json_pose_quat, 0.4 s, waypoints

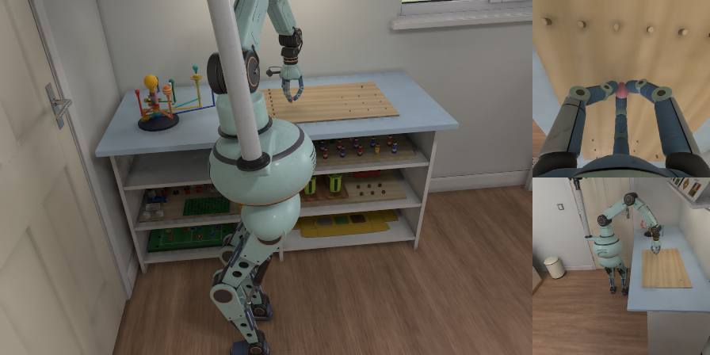R -151 -550 837, 0 0 -100, -29 -96 0, 13, tips 0 -13 146, 13 8 146, -13 7 146. Base. Camera -240 1150 1536, 11 -83 -54, -99 -10 -5
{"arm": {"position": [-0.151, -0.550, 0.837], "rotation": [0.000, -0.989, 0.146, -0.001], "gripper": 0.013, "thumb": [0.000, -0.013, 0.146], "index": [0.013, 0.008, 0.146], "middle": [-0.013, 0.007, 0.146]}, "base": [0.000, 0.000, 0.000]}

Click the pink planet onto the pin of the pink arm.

{"arm": {"position": [-0.037, -0.511, 0.910], "rotation": [-0.001, -0.965, 0.262, -0.002], "gripper": 0.000, "thumb": [0.000, 0.007, 0.135], "index": [-0.011, -0.008, 0.127], "middle": [0.013, -0.008, 0.128]}}
